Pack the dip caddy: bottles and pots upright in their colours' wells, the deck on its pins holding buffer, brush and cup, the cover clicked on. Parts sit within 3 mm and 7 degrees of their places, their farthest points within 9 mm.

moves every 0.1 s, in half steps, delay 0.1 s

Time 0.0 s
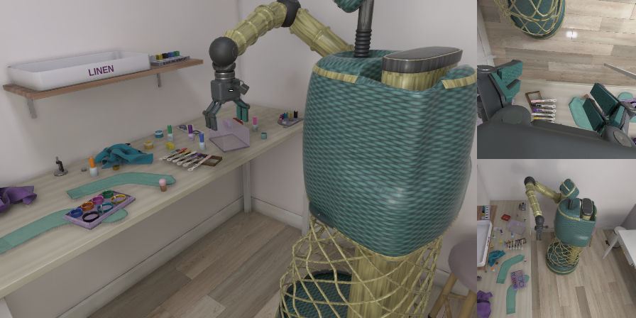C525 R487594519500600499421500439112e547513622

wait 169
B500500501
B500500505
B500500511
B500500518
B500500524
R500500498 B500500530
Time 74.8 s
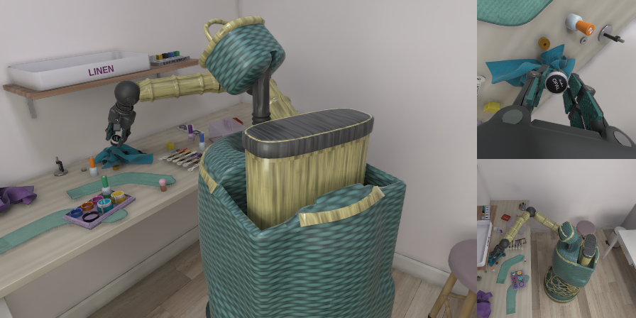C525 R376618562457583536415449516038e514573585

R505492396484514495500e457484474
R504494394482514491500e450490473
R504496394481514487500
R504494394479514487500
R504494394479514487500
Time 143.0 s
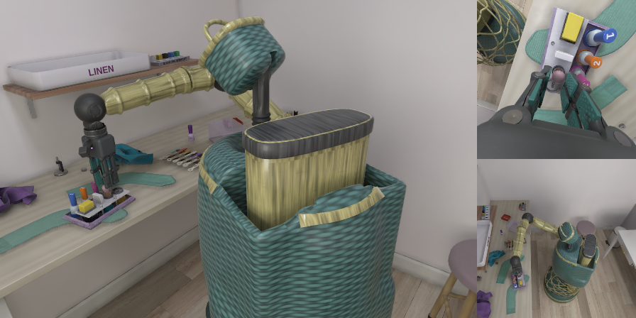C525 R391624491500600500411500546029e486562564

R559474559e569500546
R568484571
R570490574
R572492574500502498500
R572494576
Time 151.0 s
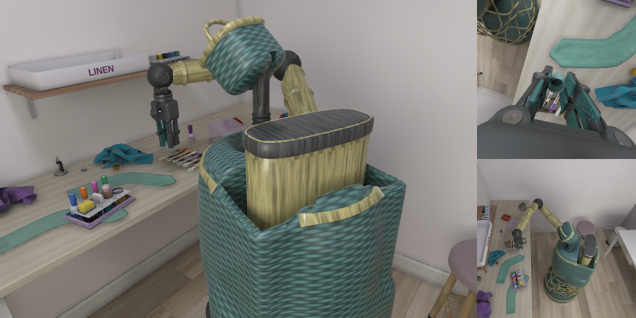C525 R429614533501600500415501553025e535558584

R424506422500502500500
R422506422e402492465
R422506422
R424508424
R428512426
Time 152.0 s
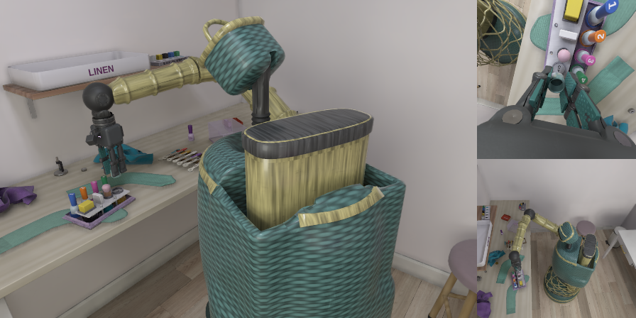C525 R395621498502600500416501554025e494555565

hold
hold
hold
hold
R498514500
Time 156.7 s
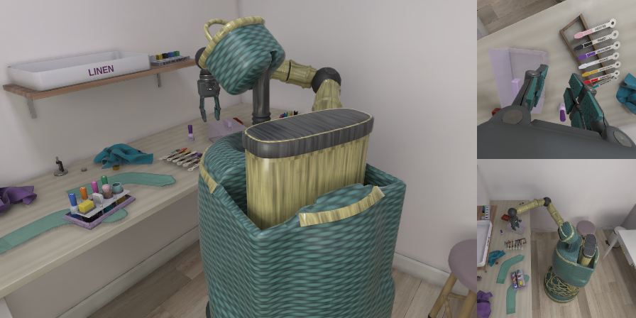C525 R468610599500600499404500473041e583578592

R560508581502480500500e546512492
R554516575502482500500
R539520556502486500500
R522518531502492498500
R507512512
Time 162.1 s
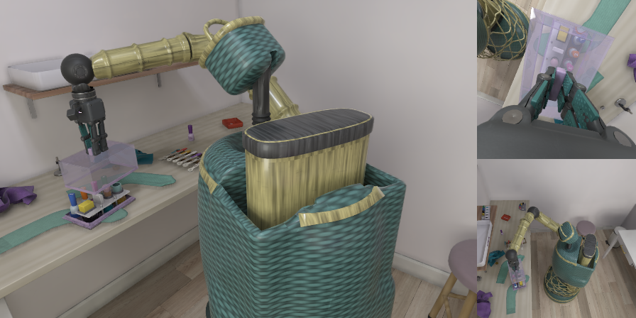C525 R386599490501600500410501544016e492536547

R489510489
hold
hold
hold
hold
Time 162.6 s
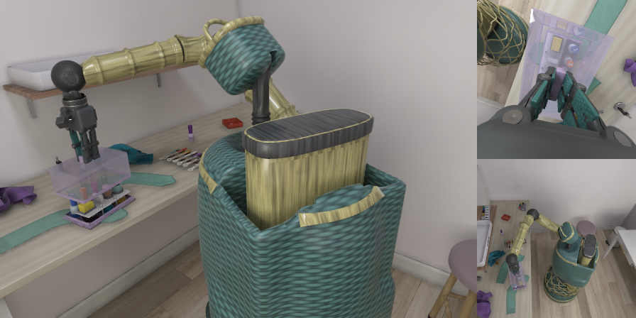C525 R383602486500600500412500547016e488537544

hold
R500516500
R500536500
R498556500
R500564500
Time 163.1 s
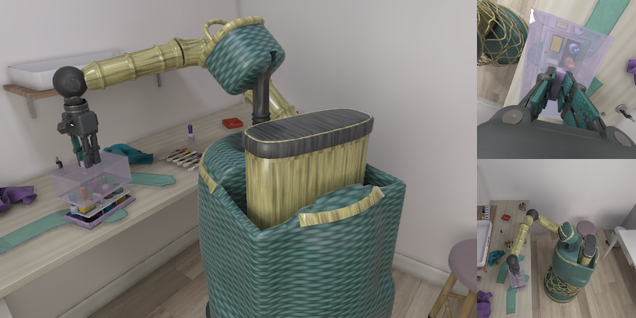C525 R383608486500600500412500547016e487538545

R500558500
R500542500
R500528500
R500518500
R502514500
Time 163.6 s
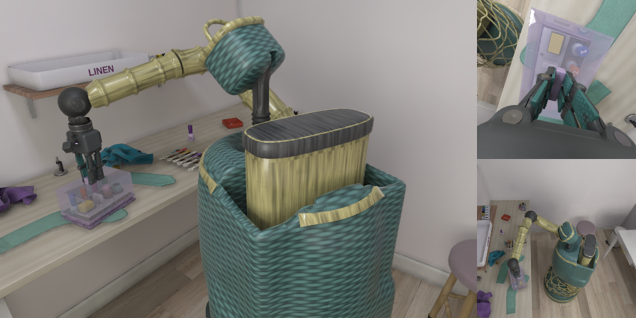C525 R383621486500600500412500547016e484543548

R502512498
R500508498
hold
hold
hold
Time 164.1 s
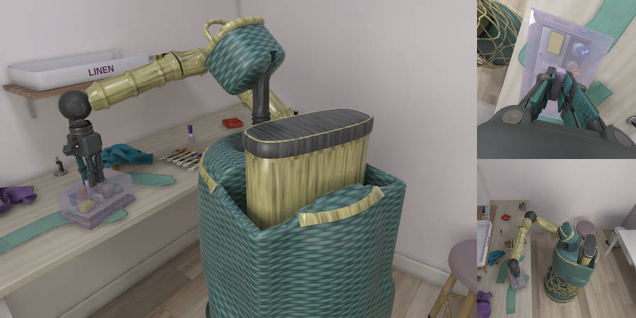C525 R382622486500600500412500547016e484544548

R502510498
R502514498
R502520498
R502524498
R502530498
R504532498
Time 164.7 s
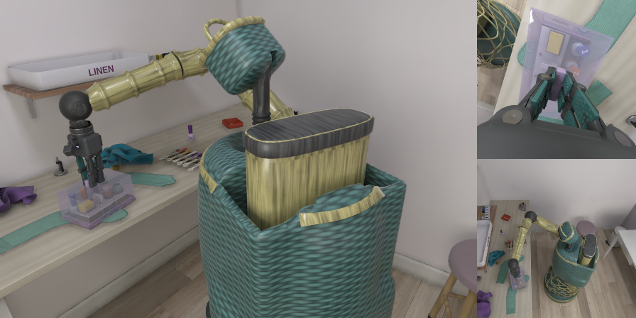C525 R382623486499600500412499547016e484544548

hold
R502534498
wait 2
R502524498
R502516498
R502506498
R502498498
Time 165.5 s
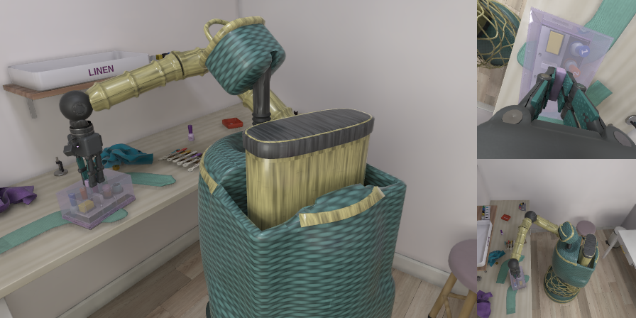C525 R382623486499600500412499547016e484544548

R502496498
hold
hold
R502498498500500498513
R502500498
hold
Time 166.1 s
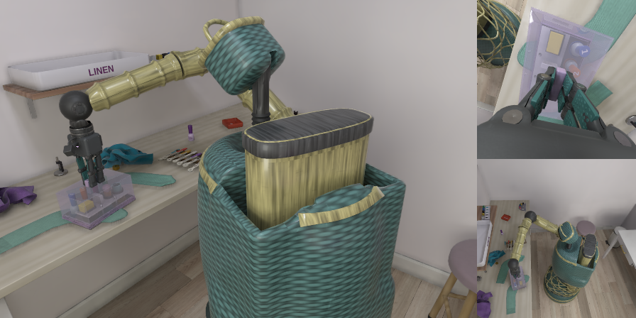C525 R382623486500600500412500547022e484544548

hold
hold
hold
hold
R500484500500500500531
R500466500e508484492
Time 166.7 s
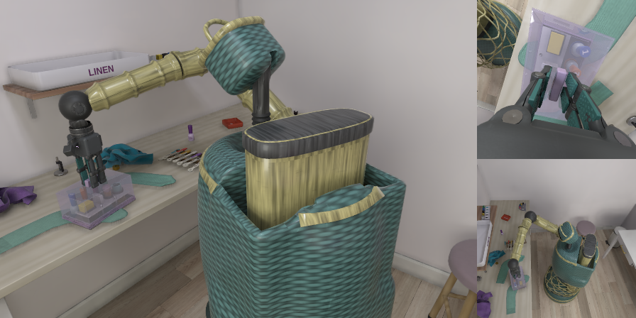C525 R382622486500600500412500547029e484544548

R502444498e511478487
R502432498e513476487
R500430500e511478487
R500436500e509480487
R500450500e507484490
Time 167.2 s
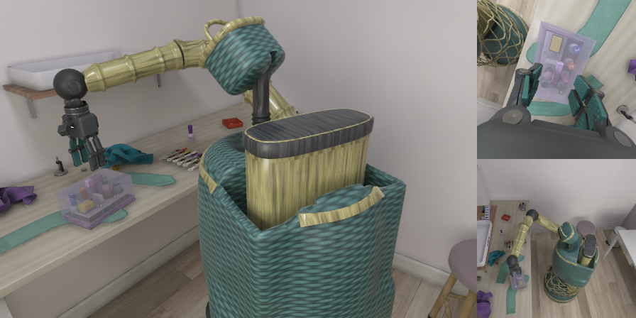C525 R383606486500600500412500547060e487539545

R500468500e504490494
R500484500e502496498
Re500498500
hold
hold
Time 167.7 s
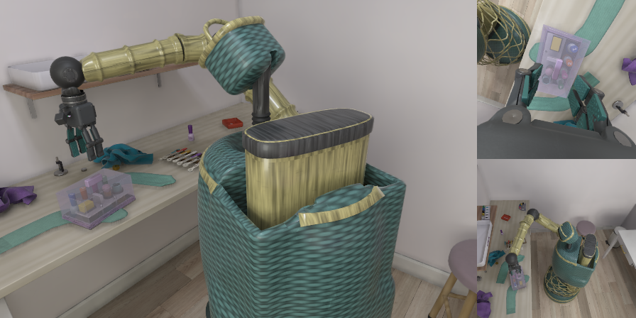C525 R383600486500600500412500547060e488536544

hold
hold
hold
hold
hold
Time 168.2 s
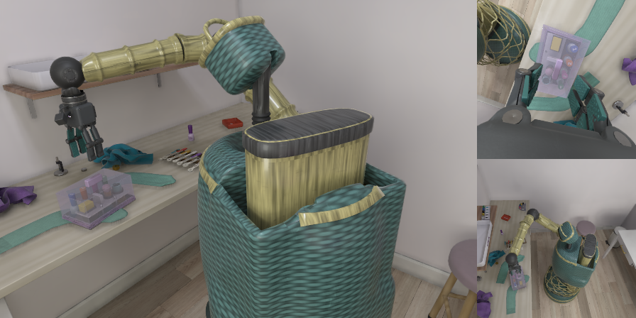C525 R383600486500600500412500547060e488536544

hold
hold
hold
hold
hold
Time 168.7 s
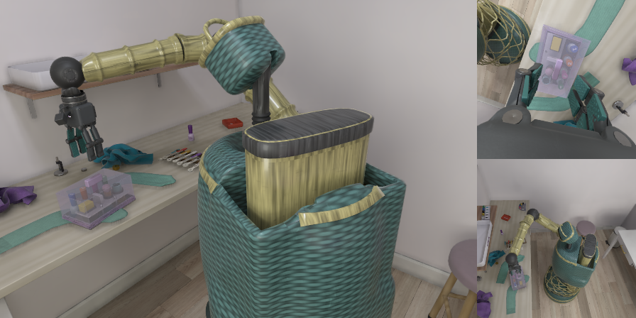C525 R383600486500600500412500547060e488536544

done
